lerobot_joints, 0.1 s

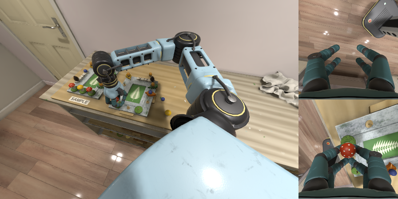R joints 95 51 -94 117 -88 88 -35, 419 -163 921, 0 0 -100, 19 -98 0, 12, tips 18 -15 130, 19 13 130, -19 7 128, -19 -6 128. L joints 123 105 -108 130 93 -106 66, 311 401 970, 0 0 -100, -78 -63 0, 39, tips 19 27 131, 19 -28 131, -19 -28 131, -19 28 131. Torso joints 649. Base. Head -47 53. Camera 103 -53 1341, 41 -44 -80, -73 -68 0
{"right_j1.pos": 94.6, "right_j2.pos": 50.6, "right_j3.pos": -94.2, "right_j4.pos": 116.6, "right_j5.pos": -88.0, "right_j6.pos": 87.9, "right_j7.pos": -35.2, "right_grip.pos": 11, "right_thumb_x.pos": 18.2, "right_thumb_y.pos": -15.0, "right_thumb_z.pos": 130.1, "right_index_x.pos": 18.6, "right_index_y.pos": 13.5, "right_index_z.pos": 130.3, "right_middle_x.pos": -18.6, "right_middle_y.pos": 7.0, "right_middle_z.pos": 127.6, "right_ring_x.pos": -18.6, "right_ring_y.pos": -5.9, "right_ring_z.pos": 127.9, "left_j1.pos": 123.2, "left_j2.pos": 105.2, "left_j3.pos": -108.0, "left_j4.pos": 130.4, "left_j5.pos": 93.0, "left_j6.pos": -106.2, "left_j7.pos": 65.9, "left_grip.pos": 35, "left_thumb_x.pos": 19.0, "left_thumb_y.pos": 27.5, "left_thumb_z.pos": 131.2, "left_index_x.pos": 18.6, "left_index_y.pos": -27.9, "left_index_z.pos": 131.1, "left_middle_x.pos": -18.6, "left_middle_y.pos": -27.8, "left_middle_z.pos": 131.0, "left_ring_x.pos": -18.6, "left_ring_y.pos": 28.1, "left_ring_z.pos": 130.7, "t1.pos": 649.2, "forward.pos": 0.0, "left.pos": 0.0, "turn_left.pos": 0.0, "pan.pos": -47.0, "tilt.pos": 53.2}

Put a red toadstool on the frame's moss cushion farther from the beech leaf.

{"right_j1.pos": 93.7, "right_j2.pos": 50.6, "right_j3.pos": -94.8, "right_j4.pos": 116.7, "right_j5.pos": -89.0, "right_j6.pos": 87.1, "right_j7.pos": -34.8, "right_grip.pos": 0, "right_thumb_x.pos": 18.2, "right_thumb_y.pos": -7.4, "right_thumb_z.pos": 127.3, "right_index_x.pos": 18.6, "right_index_y.pos": 2.2, "right_index_z.pos": 126.0, "right_middle_x.pos": -18.6, "right_middle_y.pos": 2.9, "right_middle_z.pos": 125.6, "right_ring_x.pos": -18.6, "right_ring_y.pos": -1.6, "right_ring_z.pos": 126.0, "left_j1.pos": 123.2, "left_j2.pos": 105.2, "left_j3.pos": -108.0, "left_j4.pos": 130.5, "left_j5.pos": 93.0, "left_j6.pos": -106.2, "left_j7.pos": 65.9, "left_grip.pos": 35, "left_thumb_x.pos": 19.0, "left_thumb_y.pos": 27.7, "left_thumb_z.pos": 131.2, "left_index_x.pos": 18.6, "left_index_y.pos": -28.1, "left_index_z.pos": 131.5, "left_middle_x.pos": -18.6, "left_middle_y.pos": -27.4, "left_middle_z.pos": 131.0, "left_ring_x.pos": -18.6, "left_ring_y.pos": 28.2, "left_ring_z.pos": 130.6, "t1.pos": 649.2, "forward.pos": 0.0, "left.pos": 0.0, "turn_left.pos": 0.0, "pan.pos": -46.9, "tilt.pos": 53.2}
